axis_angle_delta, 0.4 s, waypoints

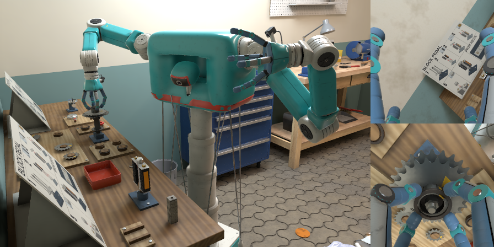R 274 -397 1020, 2 1 -100, 37 93 1, 42, tips 0 -26 123, 27 0 124, 0 29 123, -28 0 123. L 371 368 1286, 63 -78 -7, -78 -62 -5, 126, tips 0 73 123, 73 0 123, 0 -73 123, -73 0 123. Base. Camera 1057 740 1397, -74 -58 -34, -61 79 -2

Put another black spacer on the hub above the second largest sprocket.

right position: 0.0 -0.2 0.0; gripper: 2.7; thumb: 0.0 0.3 -0.1; index: -0.3 0.0 -0.1; middle: 0.0 -0.5 -0.1; ring: 0.4 0.0 -0.1
base: 0.0 0.0 0.0
